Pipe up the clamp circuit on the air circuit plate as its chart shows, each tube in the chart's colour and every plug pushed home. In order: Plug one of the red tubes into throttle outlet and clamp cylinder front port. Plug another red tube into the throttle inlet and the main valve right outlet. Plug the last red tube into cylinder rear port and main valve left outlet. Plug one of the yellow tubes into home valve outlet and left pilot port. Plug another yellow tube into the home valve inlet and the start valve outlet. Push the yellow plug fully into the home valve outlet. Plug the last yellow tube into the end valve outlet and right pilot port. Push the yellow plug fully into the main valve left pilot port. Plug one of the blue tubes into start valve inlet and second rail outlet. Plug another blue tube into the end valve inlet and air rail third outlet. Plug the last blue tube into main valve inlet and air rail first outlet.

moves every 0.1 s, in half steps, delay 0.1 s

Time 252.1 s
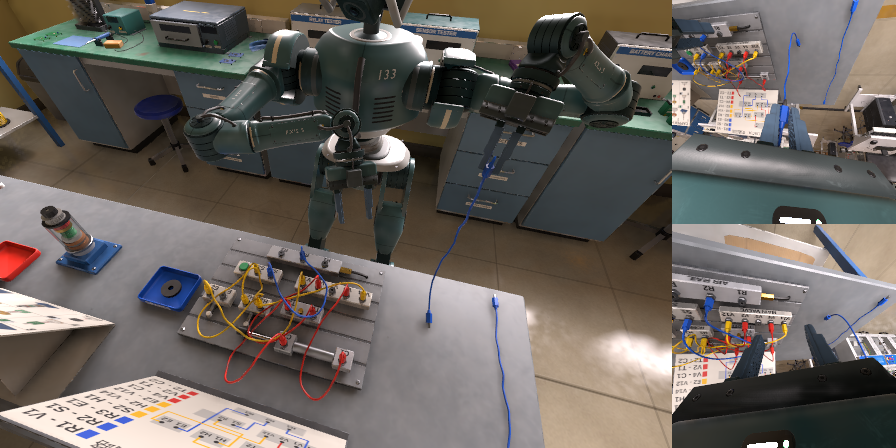C548 R516638376514586450598497522056e432597400 L568586359468583454583501444014e646579409

R589498481490484497500e567500477 L499456498491502504500
R589500481492484499500e572500481 L499456498491502504500
R587506481492482499500e568502486 L500454500493502505500
R577524480492482499500e553510492 L500450500495502503500
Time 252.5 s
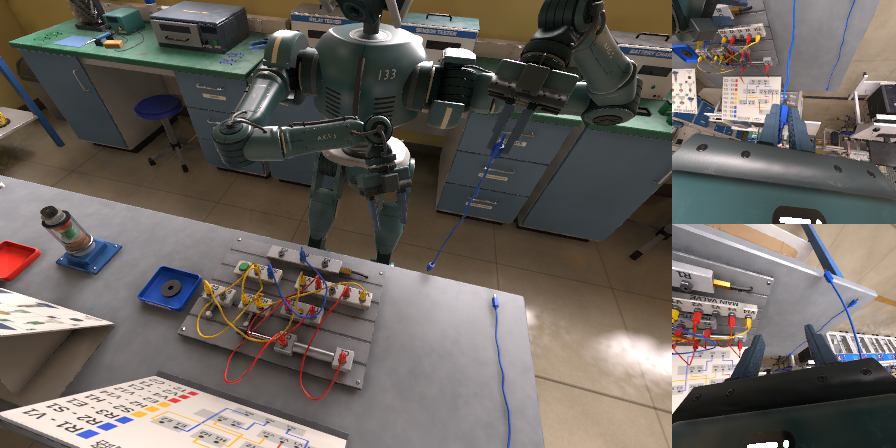C548 R536638371521582447594498534056e449597394 L568576359464578449582500443014e646577408

R564542477492484499500 L499446498
R553558475490484497500 L499442498
R542568476490484497500 L500442500498500501500
R527556483494488499500 L500456500e489476491
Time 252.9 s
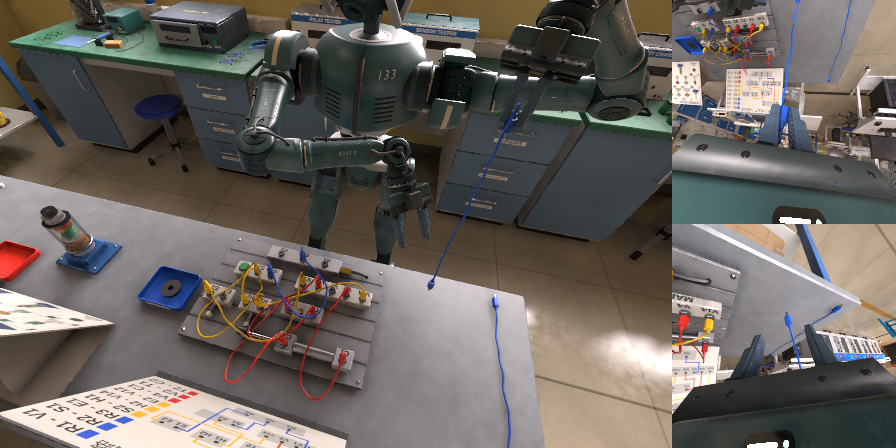C548 R550648366529578445589499545056e459601394 L568563359463577448582500442014e643572405

R517538490497492500500 L500472500e493480497
R507520495 L501486502
hold
L500500500
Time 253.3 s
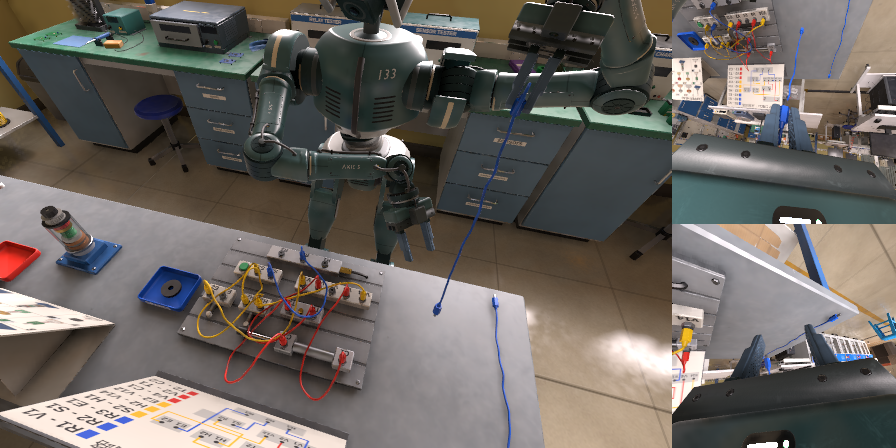C548 R554655364532577444587500550056e462606394 L568558359463576447582500442014e641568403

hold
hold
hold
hold
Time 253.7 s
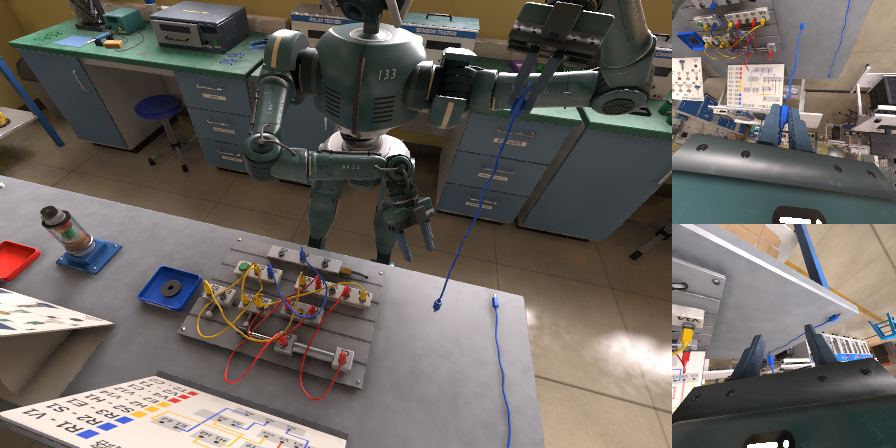C548 R553655364532577444587500550056e462606394 L568558359463576447582500442014e641568403

hold
hold
hold
hold
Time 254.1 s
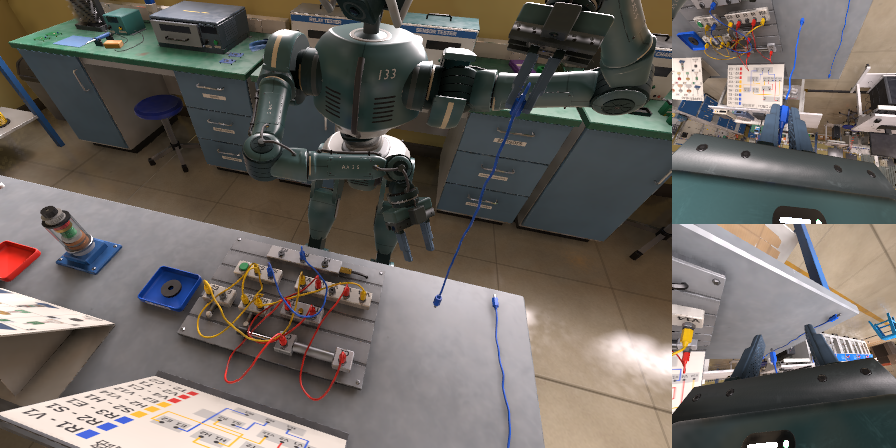C548 R553655364532577444587500550056e462606394 L568558359463576447582500442014e641568403

hold
hold
hold
hold
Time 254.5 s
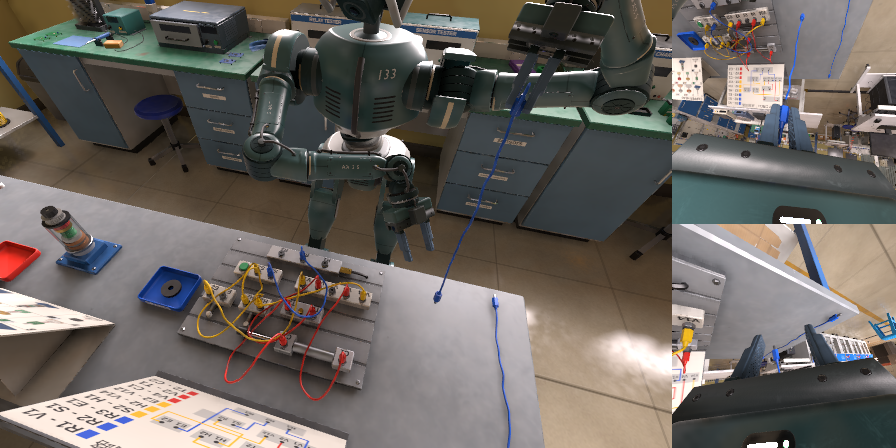C548 R553655364532577444587500550056e462606394 L568558359463576447582500442014e641568403

hold
hold
hold
hold
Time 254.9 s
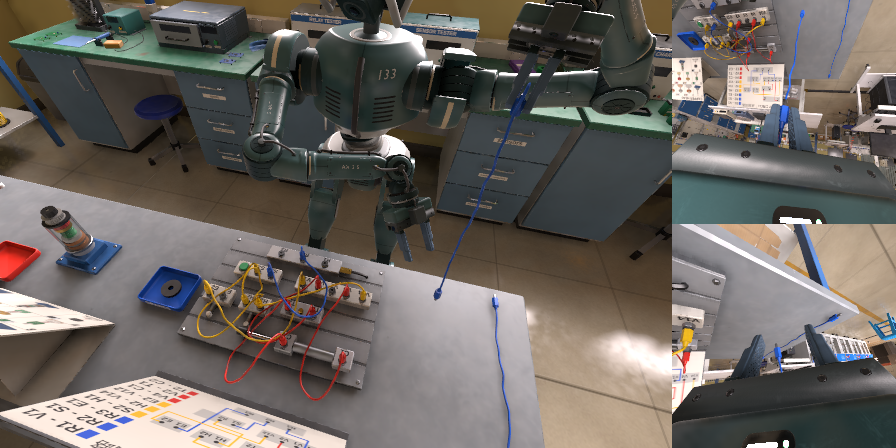C548 R553655364532577444587500550056e462606394 L568558359463576447582500442014e641568403

hold
hold
hold
hold
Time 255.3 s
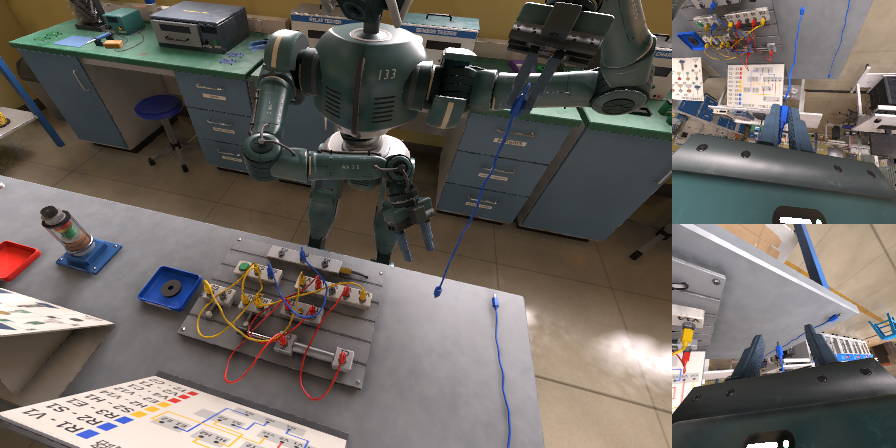C548 R553655364532577444587500550056e462606394 L568558359463576447582500442014e641568403

hold
hold
hold
hold
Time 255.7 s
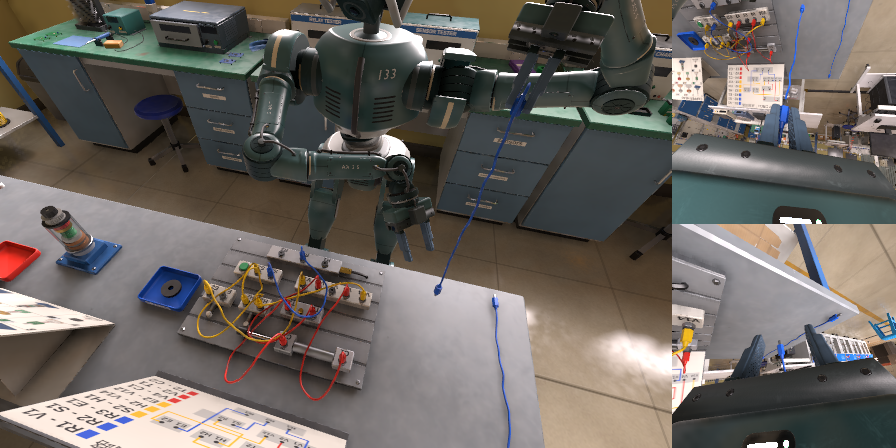C548 R553655364532577444587500550056e462606394 L568558359463576447582500442014e641568403

hold
hold
hold
hold
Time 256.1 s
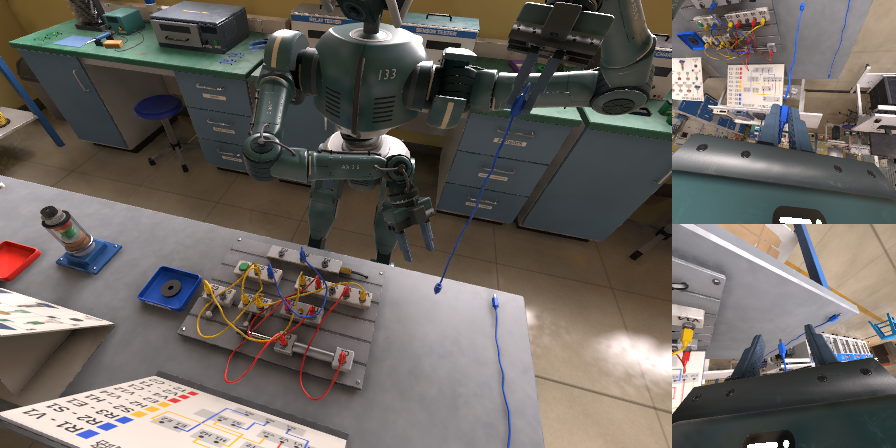C548 R553655364532577444587500550056e462606394 L568558359463576447582500442014e641568403

hold
hold
hold
hold
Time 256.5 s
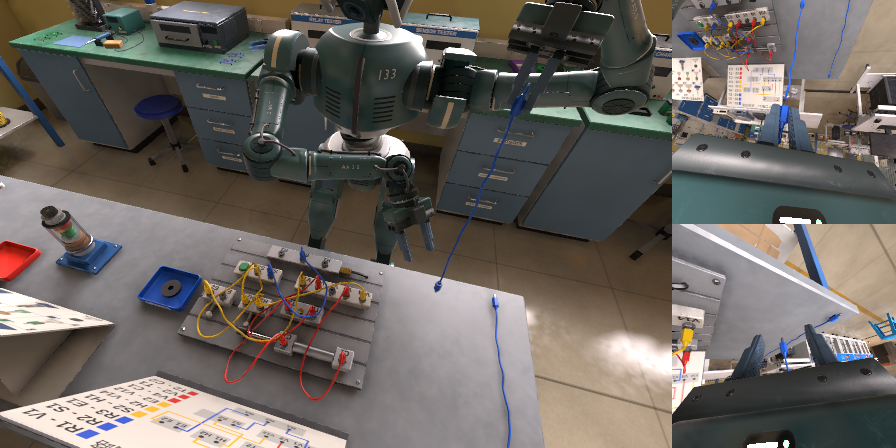C548 R553655364532577444587500550056e462606394 L568558359463576447582500442014e641568403

hold
hold
hold
hold
